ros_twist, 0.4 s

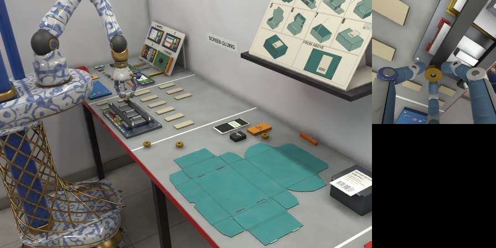R 345 -87 63, -1 1 -100, -100 2 1, 32, tips 0 -25 146, 20 11 146, -22 11 147. Base. Camera -224 -1746 808, 41 78 -47, 86 -50 -7

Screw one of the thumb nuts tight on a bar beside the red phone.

twist: {linear: {x: 0.000, y: 0.001, z: 0.000}, angular: {x: 0.00, y: 0.00, z: 1.65}}
gripper: {position: 0.037}
thumb: {thumb_x: 0.000, thumb_y: -0.004, thumb_z: 0.003}
index: {index_x: 0.005, index_y: 0.005, index_z: 0.003}
middle: {middle_x: -0.002, middle_y: 0.002, middle_z: 0.000}
cmd_vel: {linear: {x: 0.000, y: 0.000}, angular: {z: 0.000}}
